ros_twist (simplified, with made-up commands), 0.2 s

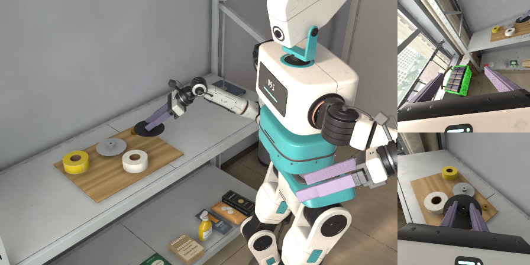R 461 -424 870, 76 -18 -63, -23 -97 0, 37. L 274 472 1226, 79 -35 -50, -57 -73 -39, 128. Base. Camera 727 1168 1904, -24 -80 -56, -96 29 0

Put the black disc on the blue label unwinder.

right_twist: {linear: {x: -0.188, y: -0.149, z: 0.021}, angular: {x: -0.01, y: 0.05, z: -0.42}}
right_gripper: {position: 0.027}
left_twist: {linear: {x: 0.000, y: 0.000, z: 0.000}, angular: {x: 0.00, y: 0.00, z: 0.00}}
left_gripper: {position: 0.128}
cmd_vel: {linear: {x: 0.000, y: 0.000}, angular: {z: 0.00}}
